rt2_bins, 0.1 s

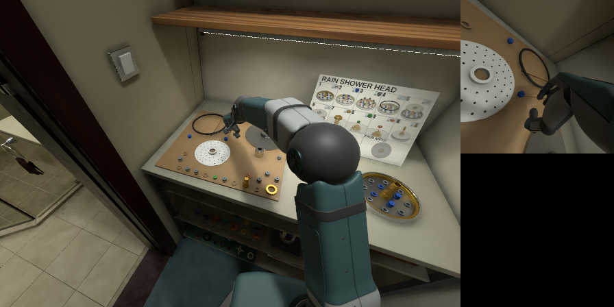R 636 333 65, 16 -14 -98, 70 71 1, 13, tips 18 27 107, 18 67 107, 6 43 74. Base. Camera 19 193 581, 68 17 -72, 24 -97 0

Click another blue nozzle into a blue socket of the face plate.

0 130 133 126 127 127 131 218 128 128 128 128 128 128 128 128 128 128 128 128
